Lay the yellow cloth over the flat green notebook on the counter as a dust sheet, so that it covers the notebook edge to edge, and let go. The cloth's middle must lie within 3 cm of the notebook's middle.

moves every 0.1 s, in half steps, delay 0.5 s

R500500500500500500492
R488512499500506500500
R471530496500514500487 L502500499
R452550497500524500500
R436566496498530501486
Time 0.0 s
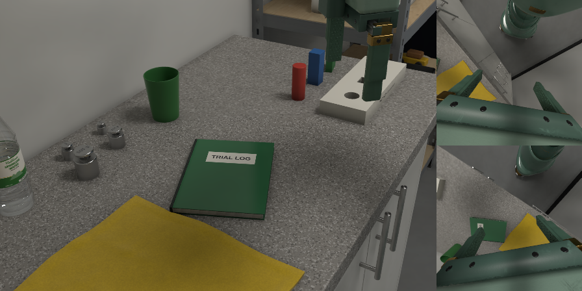C533 R538574408500600500520500402110e587536457 L555569326499600500520500402110e573511256

R428576496498534501500
R426578495499536503487
R426578495499536503500
R424580496499536503486
R424578496499536503500
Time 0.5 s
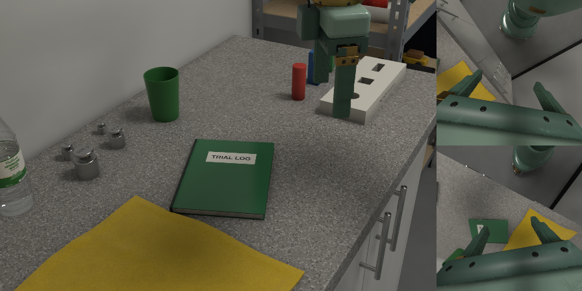C533 R530583407501600501506501400076e584535455 L555569326499600500520500402110e573511256

R426580495499536503488
R428578496499536503500
R428574496499534503494
R442560496499528503500
R458544496499520503500
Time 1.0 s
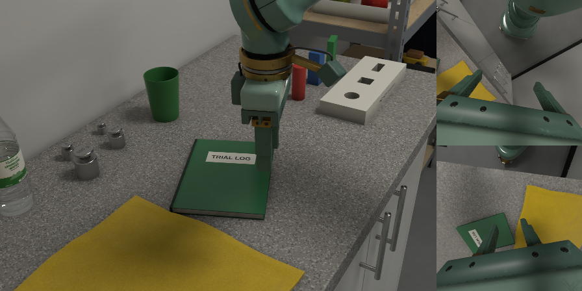C533 R509605406501600501473501404048e569535446 L555569326499600500520500402110e573511256

R477524498499512503500
hold
hold
hold
hold
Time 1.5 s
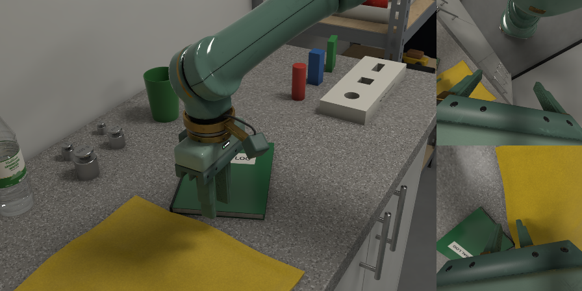C533 R491625405501600500446501416030e554543431 L554569326499600500520500402110e573511256

R500516504
R502532508
R504538507
R504534507
R504528507
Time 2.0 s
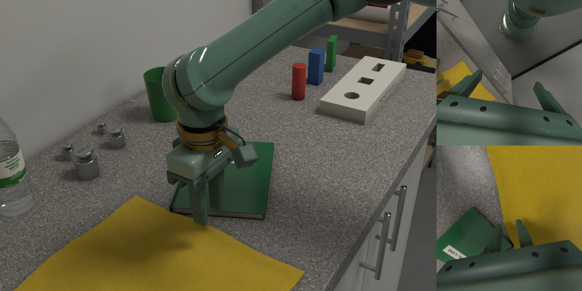C533 R489627405500600500443500418030e552545429 L555569326499600500520500402110e573511256

R503520505500502500493
R503510505
R506506508500500500489
R507506510
R507506510502500499493
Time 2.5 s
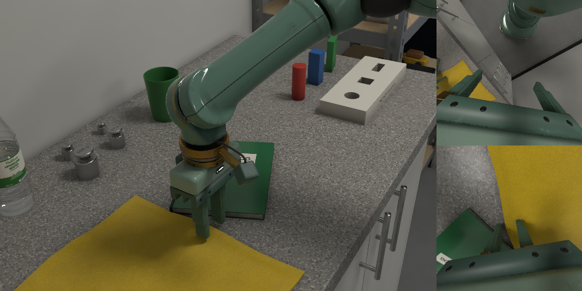C533 R490635407500600500443500418030e551549428 L554569326499600500520500402110e573511256

R507506510
R509506509502500499495
R509506509
R506506508
hold
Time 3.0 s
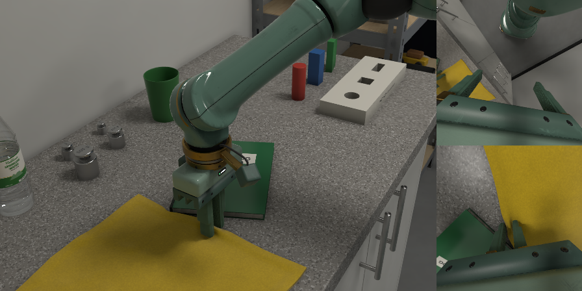C533 R490636408500600499442499418016e552550429 L555569326499600500520500402110e573511256

hold
hold
R501480506
R498454510
R491436513500496500500
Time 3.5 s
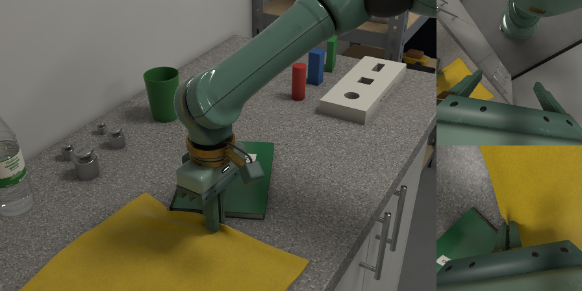C533 R491636410499600500442499418004e553550431 L555569326499600500520500402110e573511256

R485434519500492500500
R479452526500484500500 L502498499
R478476527500478500500
R486492516502486499500
hold
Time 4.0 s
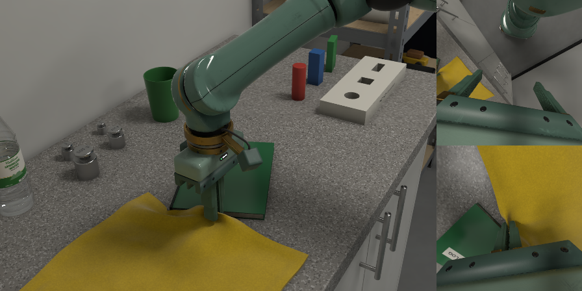C533 R491630411500600500443500418004e554548432 L554569326499600500520500402110e573511256

hold
hold
hold
hold
hold
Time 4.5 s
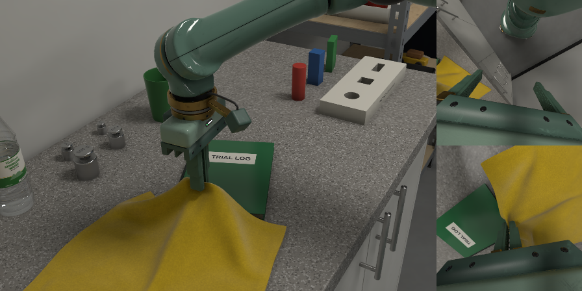C533 R486621416500600500453500412004e554546431 L554569326499600500520500402110e573511256

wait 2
R510500524500498500500
R521500550501496502500
R529498571501496502500
R532498582501496502500
R533498584501496502500e538500539
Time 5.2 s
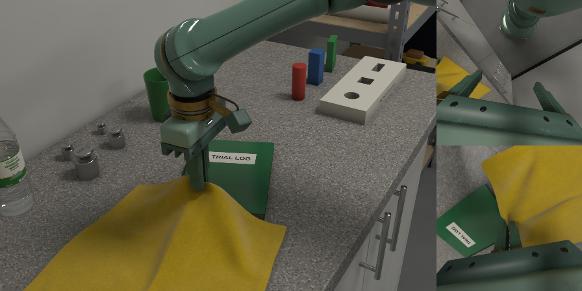C533 R486621416500600500453500412004e553546431 L555569326499600500520500402110e573511256

R533498584503496501500e538500535
R533498584503496501500e538504532
R534500586501496502500e539504529
R534504586501496502500
R532510582503496501500
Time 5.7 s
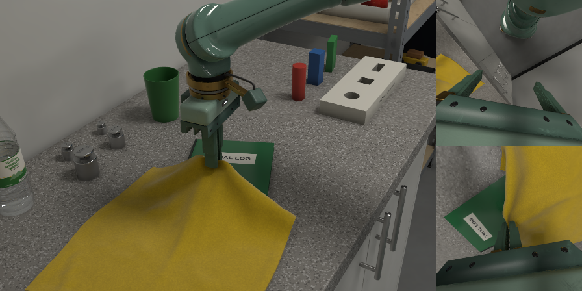C533 R492621433499600501456500410004e561546440 L555569326499600500520500402110e573511256

R529520575503496501500
R527528567
R525536559
R522542554
R517536543
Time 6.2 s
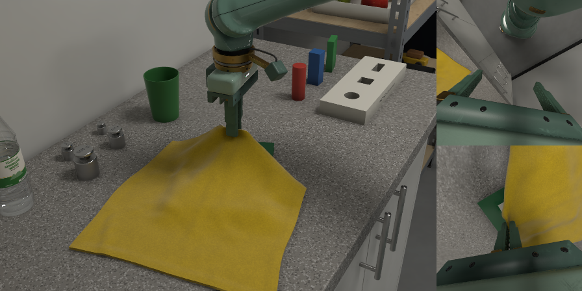C533 R501622457498600501460500409004e571547449 L555569326499600500520500402110e573511256

R512528532
R506514517
hold
hold
hold
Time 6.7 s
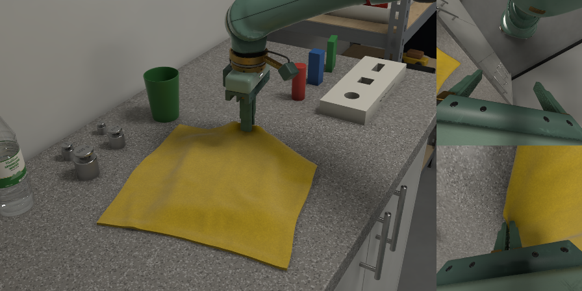C533 R508630473498600502461501408004e574552451 L555569326499600500520500402110e573511256

hold
R500500500
R500498500501500502520
hold
R502492499500500500507
R502482499
R502460499500500500510
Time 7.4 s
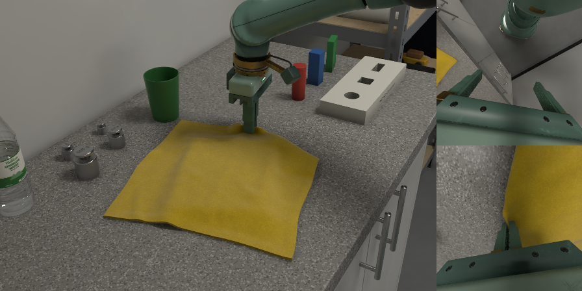C533 R509634478498600502461501408004e573554450 L555569326499600500520500402110e573511256

R502434499
R504414498500500500513
R505404497
R505410497500500500507e514472511
R504428498
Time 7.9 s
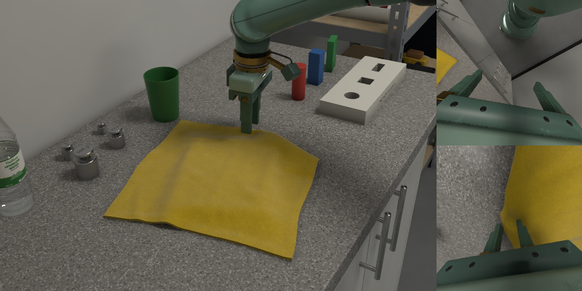C533 R509631477497600503461501408040e574553451 L554569326499600500520500402110e573511256

R502452499
R502478499
hold
hold
hold
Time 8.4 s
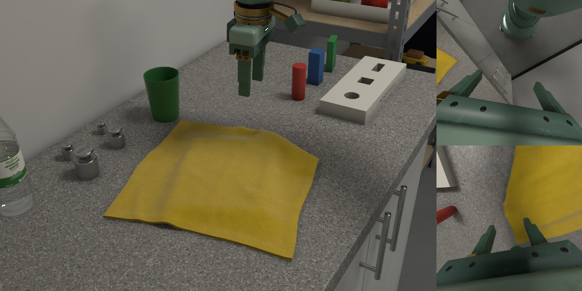C533 R510608477496600502460501408060e580547454 L555568326499600500520500402110e573511256

hold
R500500500
hold
hold
hold
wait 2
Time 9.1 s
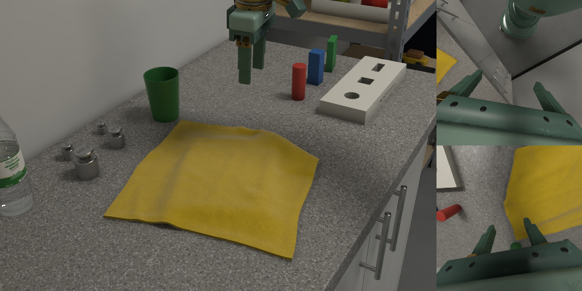C533 R510604477497600502460501408060e581545455 L555569326499600500520500402110e573511256

hold
hold
hold
hold
hold
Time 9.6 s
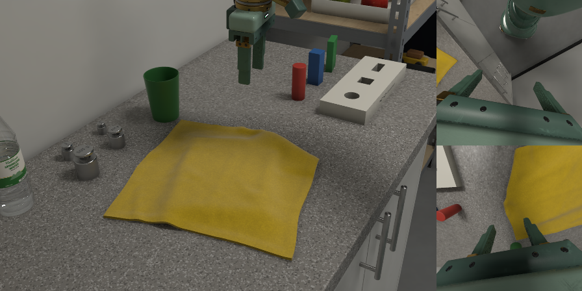C533 R510604477497600502460501408060e581545455 L555569326499600500520500402110e573511256

hold
hold
hold
hold
hold
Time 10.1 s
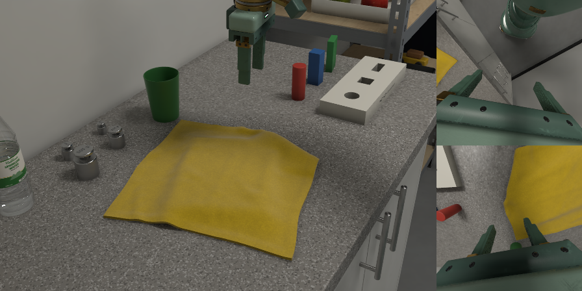C533 R510604477497600502460501408060e581545455 L555569326499600500520500402110e573511256

done
